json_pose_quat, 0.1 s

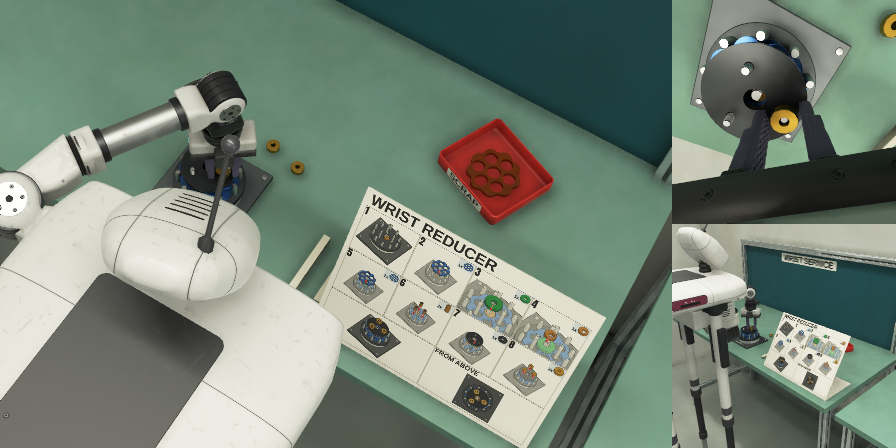R 541 191 100, 0 0 -100, 62 -79 0, 31. Base. Camera -302 -385 1791, 44 18 -88, 50 -86 7
{"arm": {"position": [0.541, 0.191, 0.100], "rotation": [0.001, -0.946, -0.325, 0.001], "gripper": 0.031}, "base": [0.000, 0.000, 0.000]}

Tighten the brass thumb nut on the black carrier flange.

{"arm": {"rotation": [-0.001, -0.832, -0.556, 0.000]}}
